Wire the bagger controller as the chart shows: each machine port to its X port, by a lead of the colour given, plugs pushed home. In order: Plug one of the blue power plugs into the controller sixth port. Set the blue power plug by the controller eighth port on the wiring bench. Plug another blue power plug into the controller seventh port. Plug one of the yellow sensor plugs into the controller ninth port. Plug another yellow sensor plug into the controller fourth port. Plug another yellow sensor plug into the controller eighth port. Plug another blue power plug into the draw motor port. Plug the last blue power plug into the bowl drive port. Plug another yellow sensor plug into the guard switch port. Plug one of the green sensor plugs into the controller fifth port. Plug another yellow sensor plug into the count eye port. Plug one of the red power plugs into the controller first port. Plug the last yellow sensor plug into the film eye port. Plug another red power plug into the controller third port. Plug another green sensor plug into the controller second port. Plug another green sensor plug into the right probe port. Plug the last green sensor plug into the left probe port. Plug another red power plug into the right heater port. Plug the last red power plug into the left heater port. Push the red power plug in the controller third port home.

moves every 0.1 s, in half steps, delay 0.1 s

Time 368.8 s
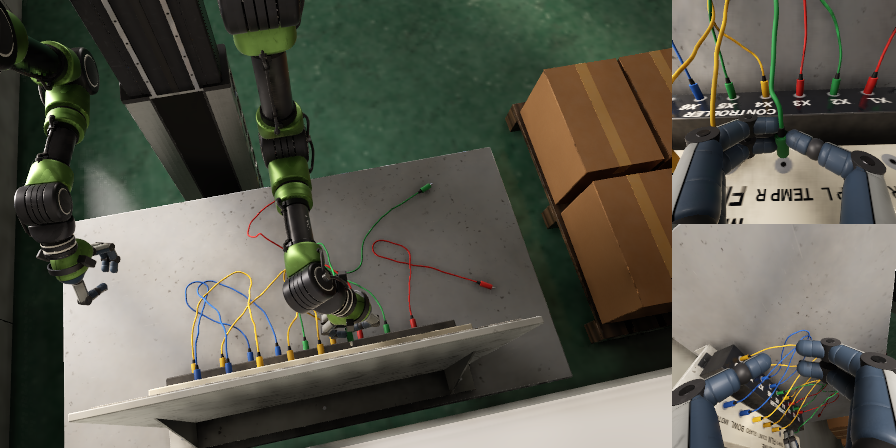C568 R375775326525597496515501599024t500479629i512520631m488520630e352735430 L504789302503598482600498508005t500510627i512489630m488488631e468747394

hold
L500498500494500499500
L501498497488500496500
L501498494485500496500
L503498493488500496500
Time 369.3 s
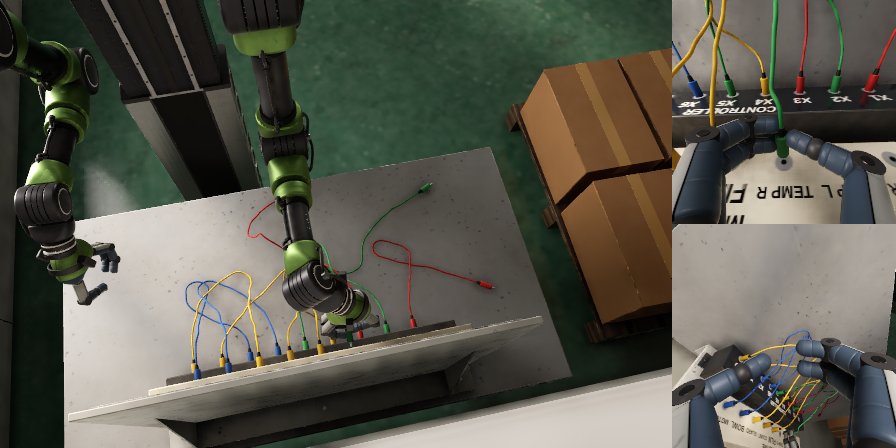C568 R375775326525597496515501599024t500479629i512520631m488520630e352735430 L504789301504597478600497508005t500510627i512489630m488488631e468747395

L503498491
L502500489
L504500488
L502498489
L502498489
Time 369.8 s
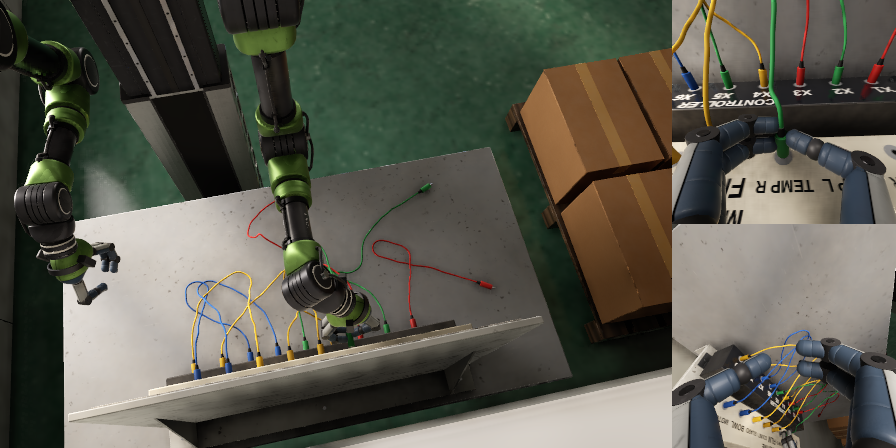C568 R375775326525597496515501599024t500479629i512520631m488520630e352735430 L505789298506596474600496508005t500510627i512489630m488488631e468747396

L502496489
L502496489
hold
hold
hold
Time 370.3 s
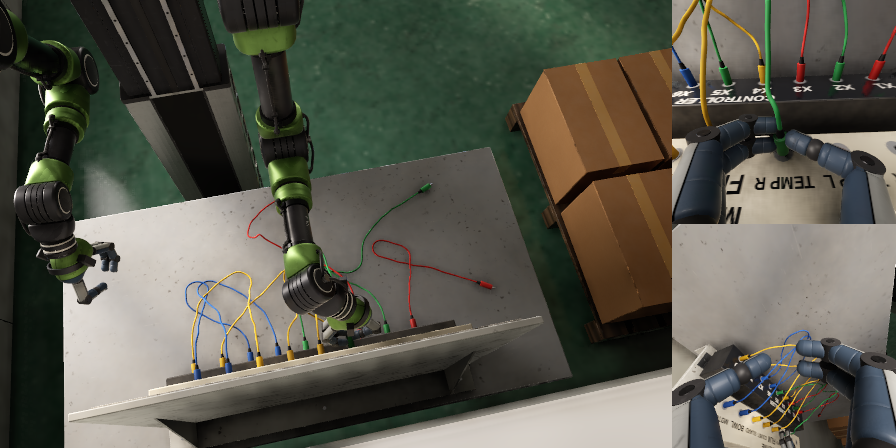C568 R375775326525597496515501599024t500479629i512520631m488520630e352735430 L505789297506596474600496508004t500509626i512489630m488487631e469747394

hold
L504500495
L504502495t500485490i500514491m500517490
L504502492
L505500487
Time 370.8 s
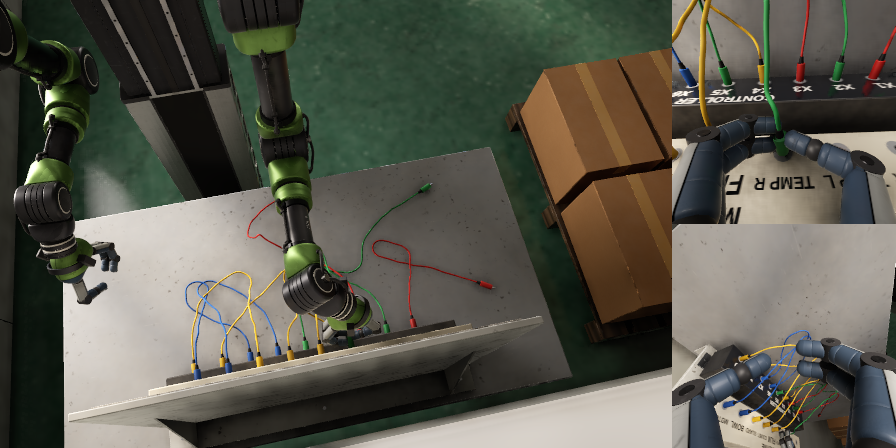C568 R375775326525597496515501599024t500479629i512520631m488520630e352735430 L505789297506596474600496508004t500509626i512489630m488487631e469747394

L506498484
L506498481
L507498478
L507498475
hold
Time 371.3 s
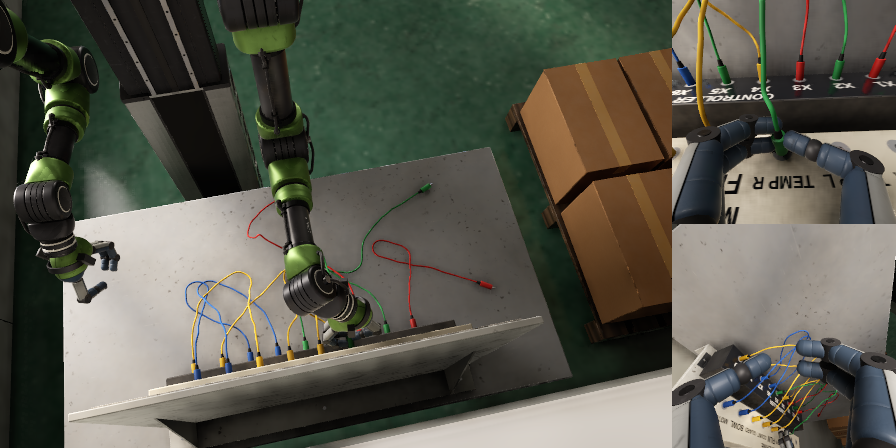C568 R375774327525597495515501599024t500479629i512520631m488520630e351735430 L506789296506596474600496508003t500507624i512490630m488485631e469746393

L506498477
hold
hold
hold
L507500478
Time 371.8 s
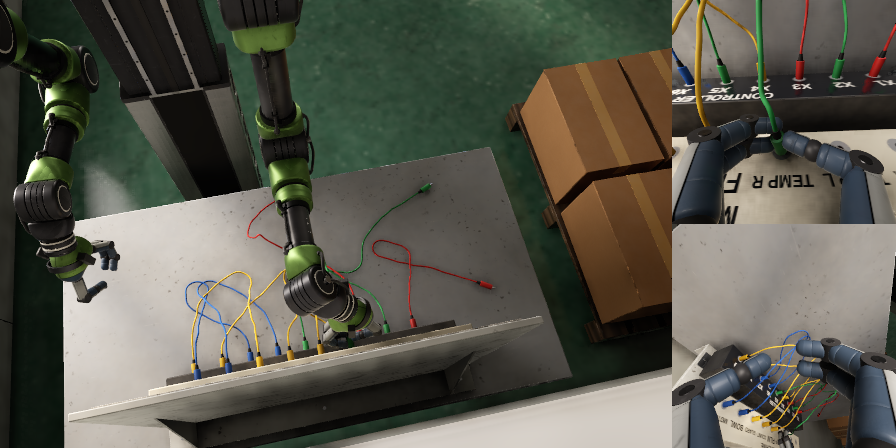C568 R375774327525597495515501599024t500479629i512520631m488520630e351735430 L506789296505596474600496507002t500507624i512490630m488485631e469746392

L510502476
L511500473
L510500469t500488494
L510500464
L510498462
